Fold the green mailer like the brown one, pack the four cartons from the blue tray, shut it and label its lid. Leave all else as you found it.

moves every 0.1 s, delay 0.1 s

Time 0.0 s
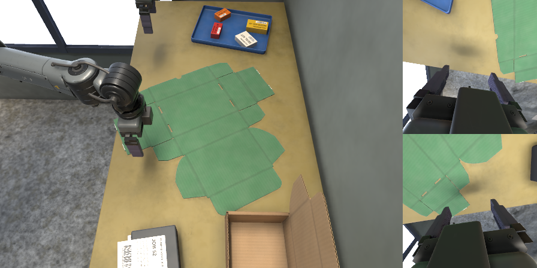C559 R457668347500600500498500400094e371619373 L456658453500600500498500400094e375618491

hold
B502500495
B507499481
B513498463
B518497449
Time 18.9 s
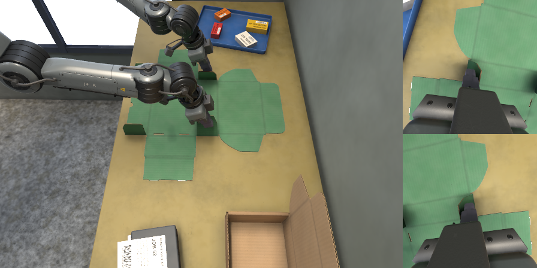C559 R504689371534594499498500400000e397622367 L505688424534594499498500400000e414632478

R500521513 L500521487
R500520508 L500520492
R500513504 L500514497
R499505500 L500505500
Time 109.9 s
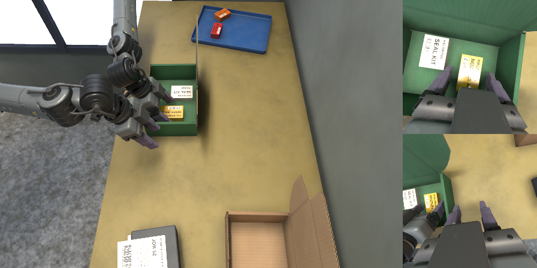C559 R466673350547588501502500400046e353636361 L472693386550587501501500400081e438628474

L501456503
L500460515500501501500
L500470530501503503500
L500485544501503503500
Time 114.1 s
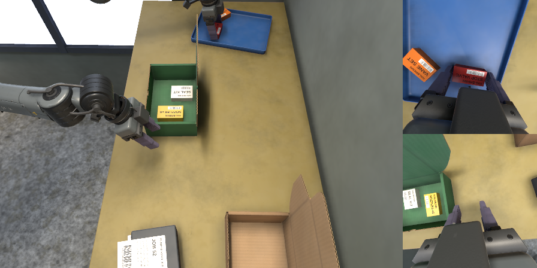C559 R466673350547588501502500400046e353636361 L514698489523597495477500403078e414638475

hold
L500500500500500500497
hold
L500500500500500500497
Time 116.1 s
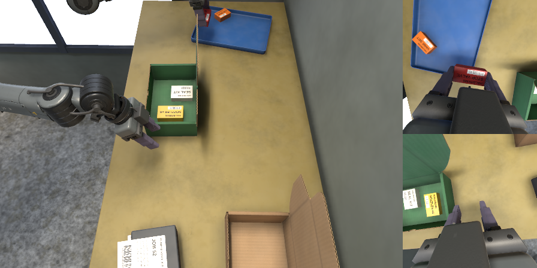C559 R466673349547588501502500400046e353636361 L500673476523597496482501402069e401639461

L460499462499496500500
L462499461499497500500
L466500457500496500500
L471500454500496500500
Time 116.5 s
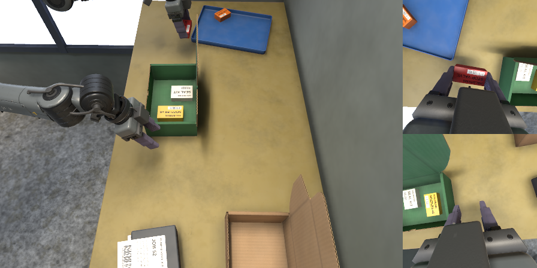C559 R466673349547588501502500400046e353636361 L482673459524597498488501401069e382638467

L478500451499497500500e504499530
L486500448499497501500
L497500445499496501500
L507501446499496500500
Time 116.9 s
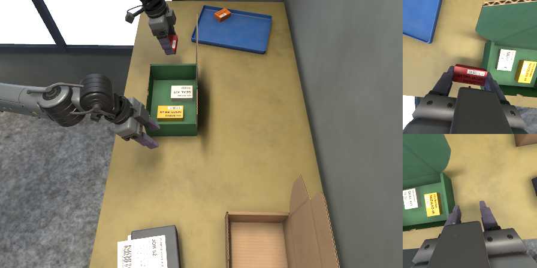C559 R466673350547588501502500400046e353636361 L472673438524597499494501400069e383638482

L513502447500496500500
L515505450500496500500
L513517461
L508530476
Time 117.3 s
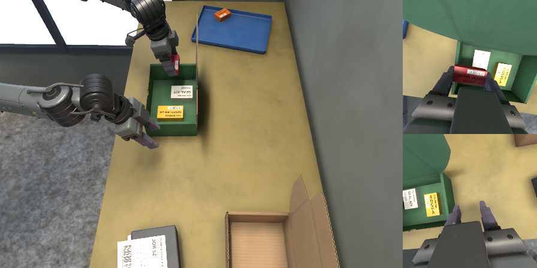C559 R466673350547588501502500400046e353636361 L477674415524597501500501400069e403639479

L503535490
L501533498
L501527501
L500520501
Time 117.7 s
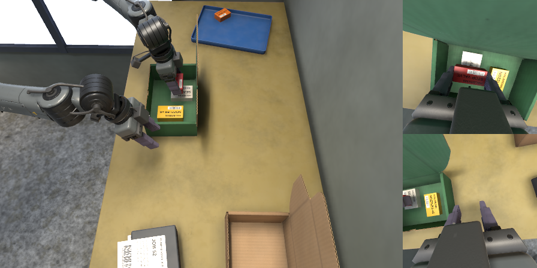C559 R466673350547588501502500400046e353636361 L479687409524597501501501400069e410638479

L500511501
hold
hold
L500500500500500500510
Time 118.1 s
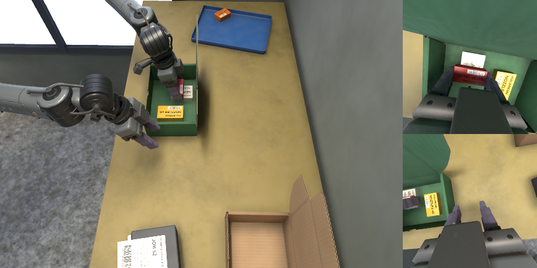C559 R466673350547588501502500400046e353636361 L479693409524597501501500400069e411638481

hold
hold
hold
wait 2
L500498500
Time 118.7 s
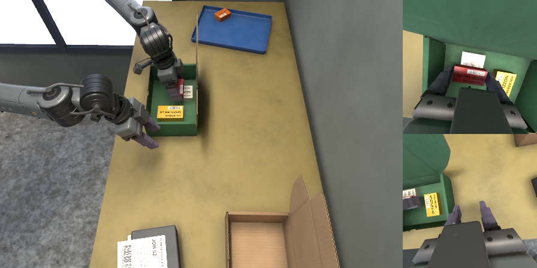C559 R466673350547588501502500400046e353636361 L479693409524597501501500400079e411638481

L500486500
L500472501
L498461506
L495458514
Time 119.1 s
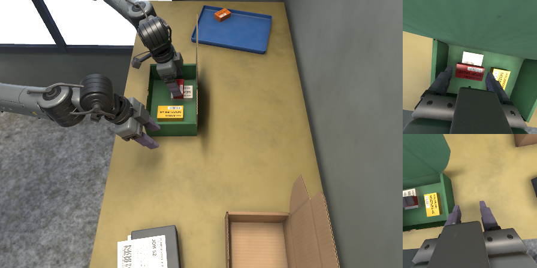C559 R466673349547588501502500400046e353636361 L479684410524597500501500400079e410638480

L490472531500496500500
L486489547500492500500
L485498555501491500500e464498524
L489500555501491500500e463496519
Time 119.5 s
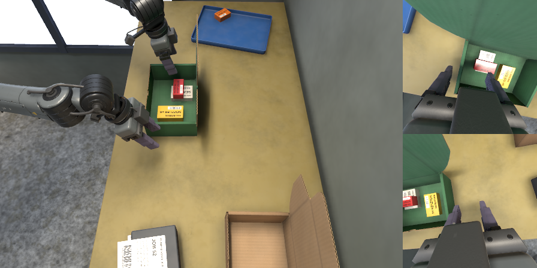C559 R466673350547588501502500400046e353636361 L474674425524597502508500400079e399639483

L497501554500491500500e467496512
L506502554500491500500
L515502553501491500500
L522502551501491500500
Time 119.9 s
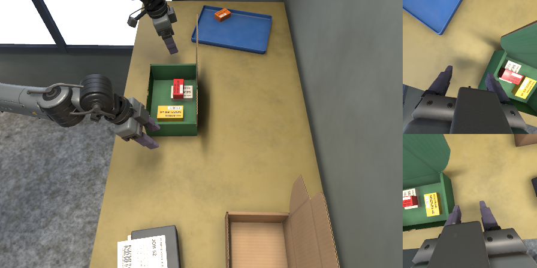C559 R466673350547588501502500400046e353636361 L474675449523597505521500402079e384637488

L528502548500491500500
L531502546500491500500
L534502545501491500500
L536502544501491500500
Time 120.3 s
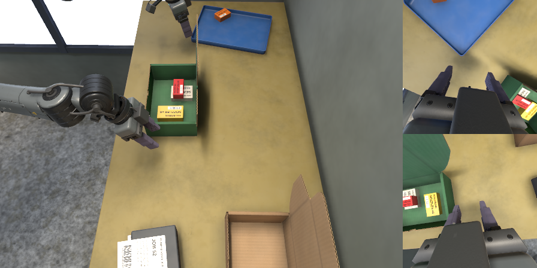C559 R466673349547588501502500400046e353636361 L485676470522597508534500406079e385639480

L537502543501491499500
L537502543500491499500
L536502544500491500500
L536502543501491500500
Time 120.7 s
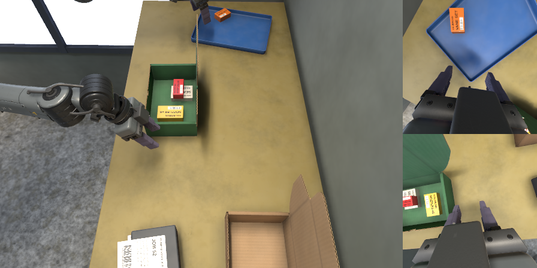C559 R466673350547588501502500400046e353636361 L501677489521597511547500412079e399639479

L536502543501491499500
L534502542500491499500
L529502536500491500500
L523501527501491500500
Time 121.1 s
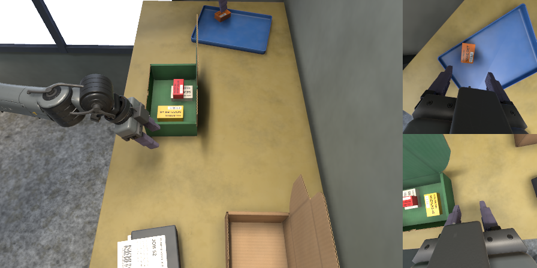C559 R466673350547588501502500400046e353636361 L516678508519597514558500419079e415637484

L513500515
hold
hold
hold
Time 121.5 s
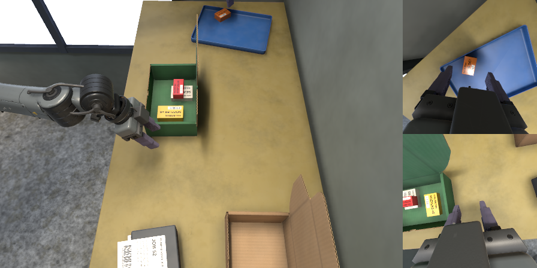C559 R466673350547588501502500400046e353636361 L520678514518597516563501423079e422634488

L499505499500500499473
L498512499
L496519498
L497523498
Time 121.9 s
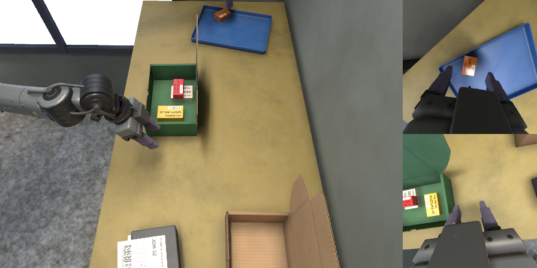C559 R466673350547588501502500400046e353636361 L520682513519597516563501423079e421634488

L498524498
L499523499
L499520500
L500516500
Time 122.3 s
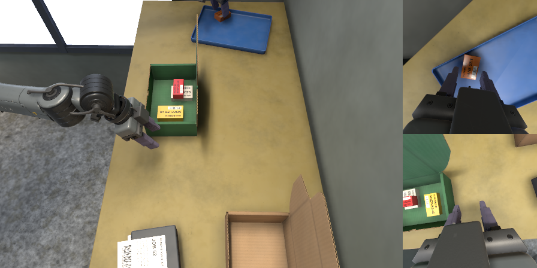C559 R466673350547588501502500400046e353636361 L519692513519597516563501423052e420635488

L500513500
L500510500
L500506500e501498504
hold
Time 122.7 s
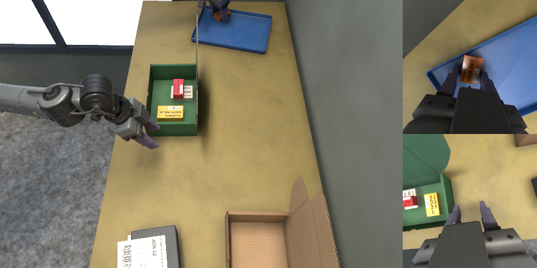C559 R466673350547588501502500400046e353636361 L519698513519597516563500423052e420635488

hold
L500500500
L500500500500501500497
hold
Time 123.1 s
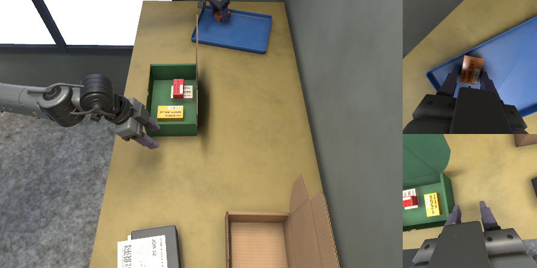C559 R466673350547588501502500400046e353636361 L519698513519597516563500422052e420634489

hold
hold
hold
L500500500500500500497
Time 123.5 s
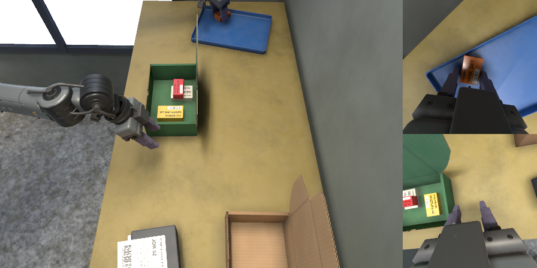C559 R466673350547588501502500400046e353636361 L519698513519597516563501422049e420634489

hold
L500500500500500500497
hold
L500500500500500500497
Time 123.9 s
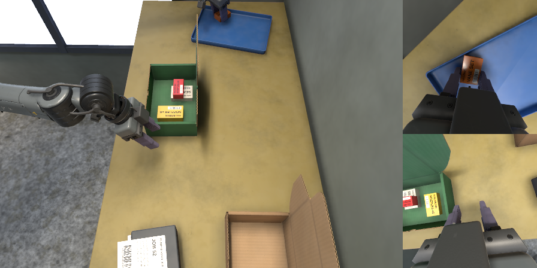C559 R466673350547588501502500400046e353636361 L519698513519597516563501422043e420634489

hold
L500500500500500500497
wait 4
L500498500
L500486500
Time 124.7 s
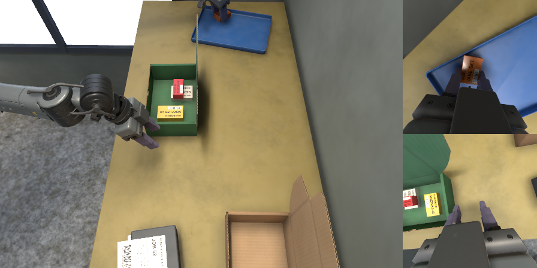C559 R466673350547588501502500400046e353636361 L519698513519597516563501422039e420634489

L500472499
L499460498
L496455494
L487461482500503501500
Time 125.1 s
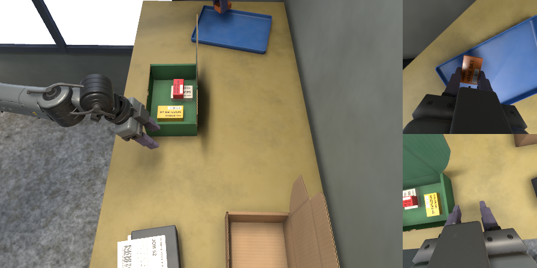C559 R466673350547588501502500400046e353636361 L518684512519597516563500422039e419635488

L477471470500506501500
L469485461500508501500
L465496457500508500500
L465500455499508500500
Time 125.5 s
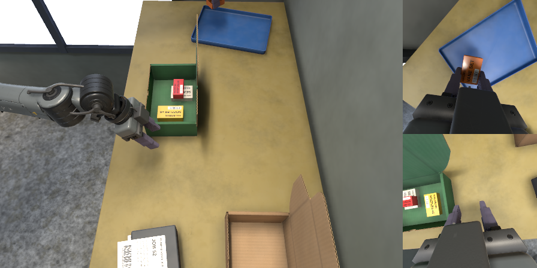C559 R466673350547588501502500400046e353636361 L508673498520597514555501417039e411637483

L465500455499508500500
L465500455500508501500
L465500455500508501500
L465500455500508500500e470499503
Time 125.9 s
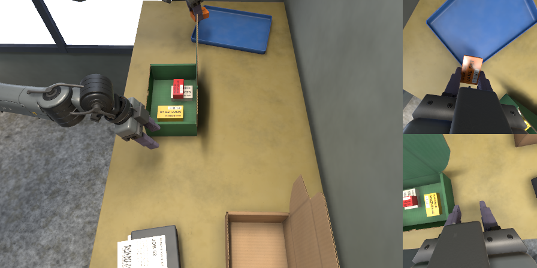C559 R466673349547588501502500400046e353636361 L492673479521597512545501411039e395639480

L466500454500508500500e474497508
L468501453499508500500e482496513
L472501451499509501500e491496516
L476501449499509501500e503498515
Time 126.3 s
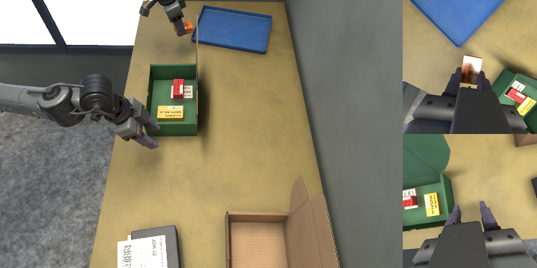C559 R466673350547588501502500400046e353636361 L478673459523597509534501406039e384638485

L479500447500508500500e512499511
L483500445500508500500e520501504
L488501444499508501500
L493501443499508501500
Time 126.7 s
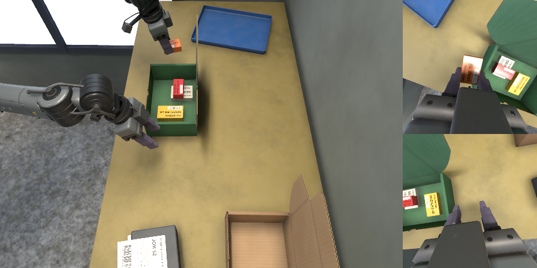C559 R466673350547588501502500400046e353636361 L470673436524597506522501402039e389637490

L497500442500508500500
L500500443500508500500
L502501444499509500500
L502501443499509500500
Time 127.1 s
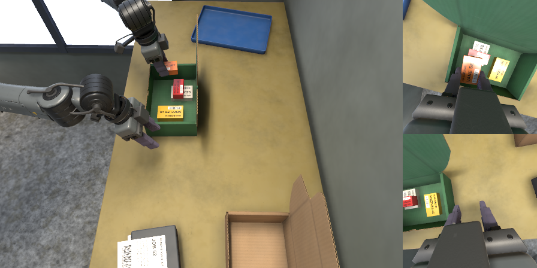C559 R466673350547588501502500400046e353636361 L469673411524597503510501400039e403639482

L502503445500508500500
L502513454
L502525467
L500533484
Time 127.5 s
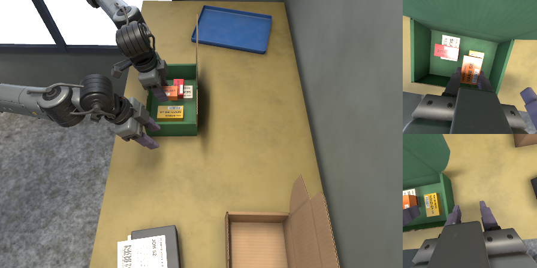C559 R466673349547588500502500400046e353636361 L470677389524597501501501400039e414637468

L500534496
L500529501
L500521501
L500511501
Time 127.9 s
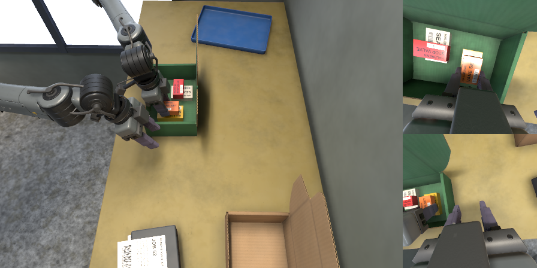C559 R466673350547588501502500400046e353636361 L470690386524597501501501400039e419636467

hold
hold
L500501500500500501512
hold
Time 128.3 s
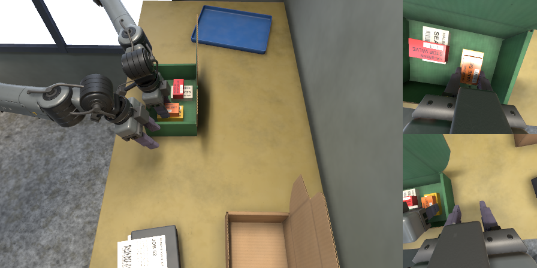C559 R466673350547588501502500400046e353636361 L470692386524597501501501400039e419636468

L500501500500500500500
hold
hold
hold
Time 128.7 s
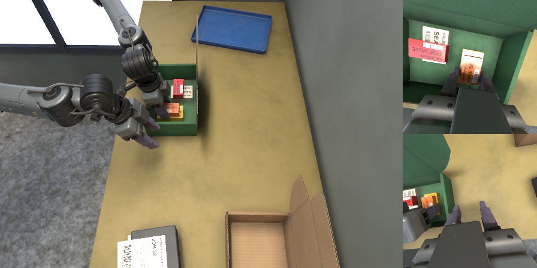C559 R466673350547588501502500400046e353636361 L470692386524597501501501400051e419636468

L500495500
L500486500
L500475500
L500466500
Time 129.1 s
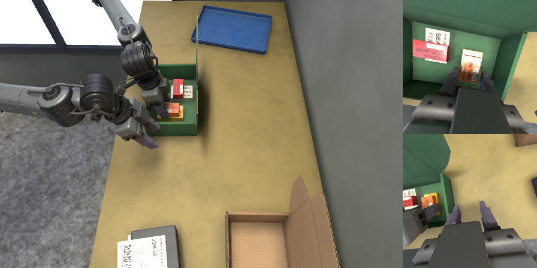C559 R466673350547588501502500400046e353636361 L470688386524597501501501400051e418636468

L500466500
L500472500
L500482500
hold
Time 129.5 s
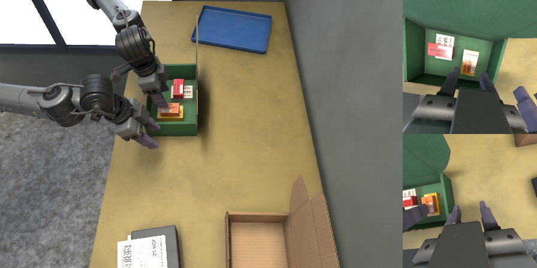C559 R466673350547588501502500400046e353636361 L470675386524597501501500400051e416637465

hold
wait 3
L500500499 B500500501
R499500499 L499500498500501500500 B500499502
R498500498500501500500 L499500498 B500499504
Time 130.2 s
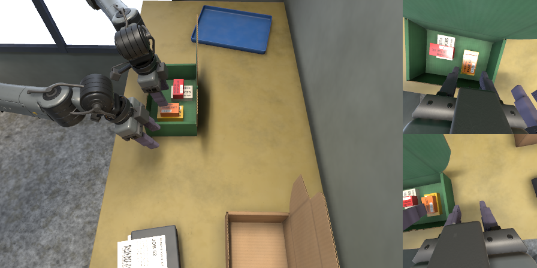C559 R466673350547588501502500400046e353636361 L470674386524597501501501400051e416637465

R497500496 L499500497500501500500 B501498506
R497500496500502500500 L499500496500502500500 B501498507
R496500495500502500500 L499499494 B501498509
R494500495500502500500 L498499494500502500500 B501497510
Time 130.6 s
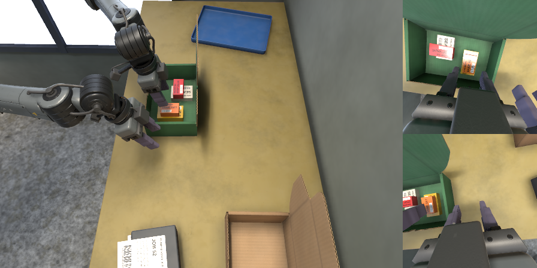C559 R466673349547588500501500400046e353636360 L470674386524597501500501400051e415637464

R494500495500502500500 L497500494500502500500 B501497512
R495500493500503500500 L497500493500503500500 B501496513
R494500493500503500500 L498500493500503500500 B501496515
R493500492500503500500 L497500491500503500500 B501496516
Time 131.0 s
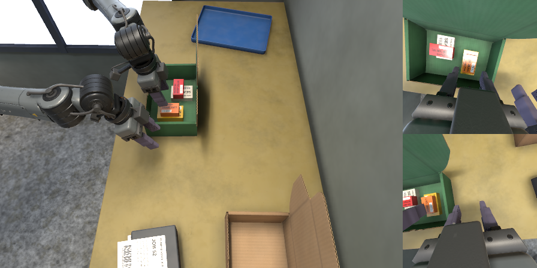C559 R466673349547588501501500400046e353637358 L470674386524597501500501400051e414636463

R492500491500504500500 L496500491500503500500 B501495517
R492500491500504500500 L496500491500504500500 B501495518
R491500490500504500500 L496500489499504500500 B502495519
R491500490500504500500 L496500489500504500500 B502494520
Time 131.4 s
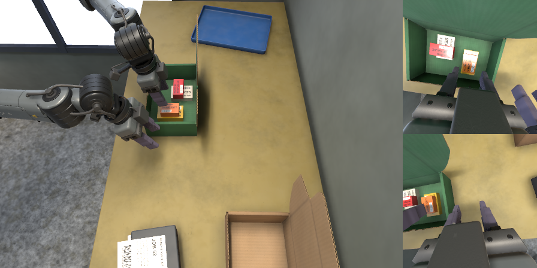C559 R466673349547588500501500400046e352637355 L469674386524597501500501400051e412636462

R490500490500504500500 L496500489500504500500 B502494521
R489500488500504500500 L495500488500505500500 B502494522
R489501489500504500500 L495500489500505500500 B502494523
R490500489500505500500 L496500488500504500500 B502493523
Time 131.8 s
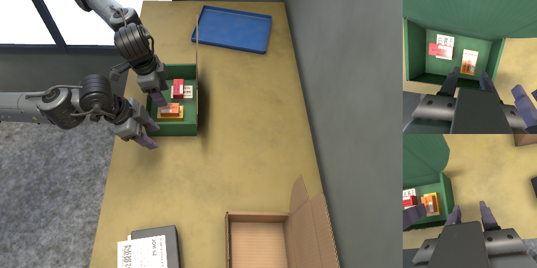C559 R466673349547588501502500400046e352638352 L469674386524597501500501400051e409636461

R490500488500505500500 L495500487500504500500 B502493523
R489500488500505500500 L495500487500505500500 B502493524
R489500488500505500500 L496500488500505500500 B502494525
R489500488500505500500 L495500488500505500500 B502494524
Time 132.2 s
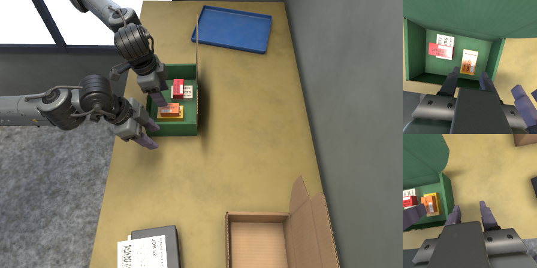C559 R466673349547588501501500400046e352639348 L469674386524597501500501400051e407635459

R489500488500505500500 L495500487500505500500 B502493524
R489500488500505500500 L495500487500505500500 B502493524
R489500488500504500500 L495500487500505500500 B502493524
R489500489500504500500 L495500488500505500500 B502493524
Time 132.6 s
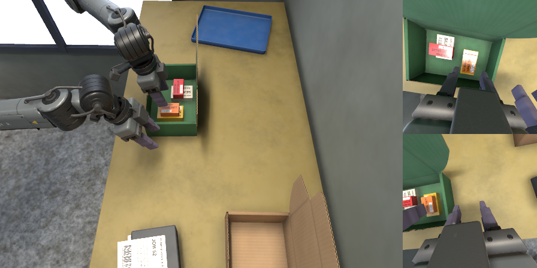C559 R466673349547588501501500400046e352639343 L469674386524597501500501400051e404634457

R490500489500505500500 L495500488500505500500 B502494523
R490500488500505500500 L496500488500504500500 B502494522
R491500489500504500500 L496500489500504500500 B502494522
R490500489500504500500 L496500489500504500500 B502494522
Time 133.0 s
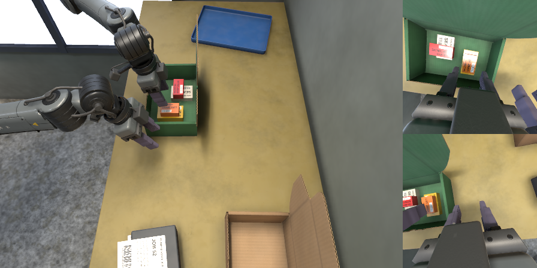C559 R466673349547588501501500400046e352639339 L470674386524597501500501400051e402634455

R490500490500504500500 L496500489500504500500 B502494521
R491500491500504500500 L496500490500504500500 B502495519
R492500491500504500500 L496500490500504500500 B501495518
R493500492500503500500 L497500491500503500500 B501495517
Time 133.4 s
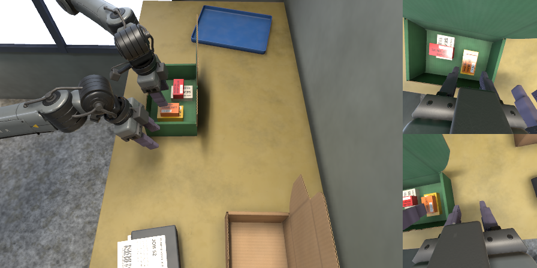C559 R466673349547588501502500400046e353639334 L470674386524597501500501400051e400633454

R492501492500503500500 L497500491500503500500 B501495516
R493500492500503500500 L497500492500503500500 B502496515
R495499494500503500500 L497500493500503500500 B501497514
R495500495500503500500 L498500495 B501497512
